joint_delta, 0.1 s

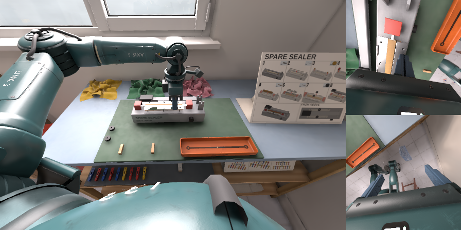R joints 143 70 -107 109 -61 115 -137, 337 -341 305, 0 1 -100, 0 -100 -1, 110. L joints 101 35 -99 97 -82 86 -9, 473 135 107, 1 0 -100, -94 -33 -1, 2. Torso joints 247. Base. Head 18 45. Camera 107 25 438, 67 22 -71, 31 -95 0

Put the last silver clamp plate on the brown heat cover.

L498504499503498499499498 B500500500 E500500
